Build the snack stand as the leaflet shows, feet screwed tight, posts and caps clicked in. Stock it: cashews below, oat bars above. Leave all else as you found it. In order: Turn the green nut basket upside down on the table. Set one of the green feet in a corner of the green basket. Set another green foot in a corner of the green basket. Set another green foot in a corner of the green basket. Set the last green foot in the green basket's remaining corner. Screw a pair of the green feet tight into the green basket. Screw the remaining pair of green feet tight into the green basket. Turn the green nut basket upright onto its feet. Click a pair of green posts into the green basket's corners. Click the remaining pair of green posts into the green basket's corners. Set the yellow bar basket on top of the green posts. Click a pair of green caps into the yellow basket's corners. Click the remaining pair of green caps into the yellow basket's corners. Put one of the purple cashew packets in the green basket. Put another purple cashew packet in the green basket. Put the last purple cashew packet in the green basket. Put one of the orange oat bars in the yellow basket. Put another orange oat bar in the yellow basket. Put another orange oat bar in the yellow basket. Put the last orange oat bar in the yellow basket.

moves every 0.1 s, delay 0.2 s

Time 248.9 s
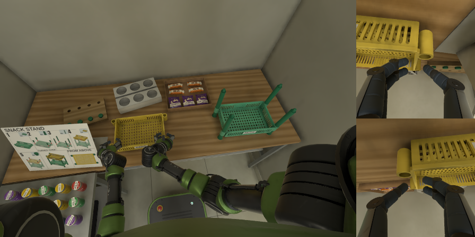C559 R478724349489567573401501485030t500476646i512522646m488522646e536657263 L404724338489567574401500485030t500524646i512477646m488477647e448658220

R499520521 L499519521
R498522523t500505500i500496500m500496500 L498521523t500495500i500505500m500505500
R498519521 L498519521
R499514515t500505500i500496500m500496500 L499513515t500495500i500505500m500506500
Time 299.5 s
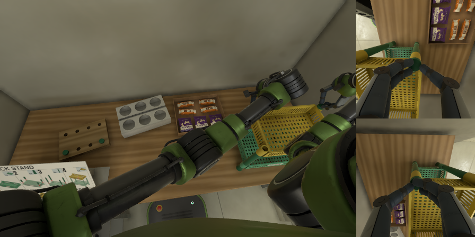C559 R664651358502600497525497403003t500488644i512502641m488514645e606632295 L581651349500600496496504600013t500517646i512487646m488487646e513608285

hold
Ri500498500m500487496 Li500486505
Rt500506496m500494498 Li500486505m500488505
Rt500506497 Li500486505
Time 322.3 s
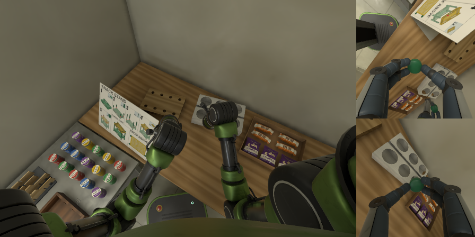C559 R548668350541573555576439524021t500481645i512519647m488519647e553660250 L498658318501599514497486599021t500519645i512481646m488482646e453659245

R521485484494550526500 L538491498501515500500
R521485483493550525500
R520485483493550525500 L507498499
R520486482493550525500
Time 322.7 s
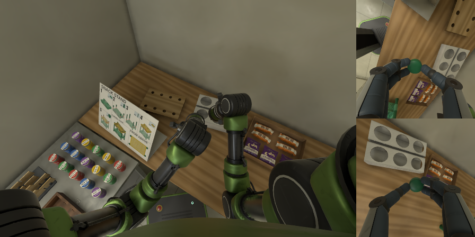C559 R555664345541587526591464479021t500481645i512519647m488519647e552660257 L516655317503599514521486597021t500519645i512481646m488482646e460657250

R521486480494550526500
R521486479494549526500
R521485477495549526500
R520486475495549525500
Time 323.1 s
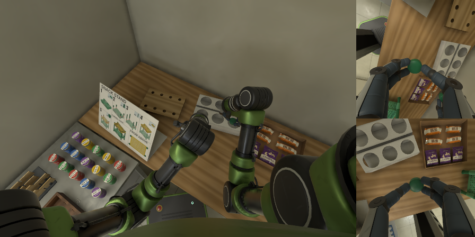C559 R562660338521598501574485434021t500481645i512519647m488519647e554659262 L517655317503599514522485596021t500519645i512481646m488482646e460657250

R517487476496544521500
R513490479497536517500
R508493486499524511500
hold
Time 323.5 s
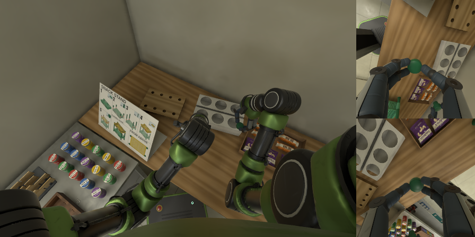C559 R567656331492599492533495406021t500481645i512519647m488519647e555659260 L517655317503599514522485596021t500519645i512481646m488482646e460657250

R501498496500505502500 L499499499
hold
hold
R499499499
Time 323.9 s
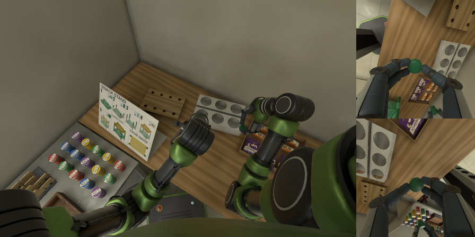C559 R569655329483598494519497402021t500481645i512519647m488519647e555659259 L517655318503599514522485596021t500519645i512481646m488482646e460657250

hold
hold
R497499498 L498500498
L497500498
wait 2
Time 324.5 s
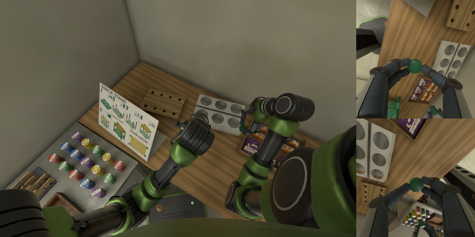C559 R568655329484598493519497402021t500481645i512519647m488519647e555659259 L517655317503599514522485596021t500519645i512481646m488482646e460657250

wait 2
R499496499e500496500 L499496499e500496501
R499488499e500488500 L499488499e500488501
R499479499e500480501 L499479499e501480501
R499473499e500475501 L499474498e501475501
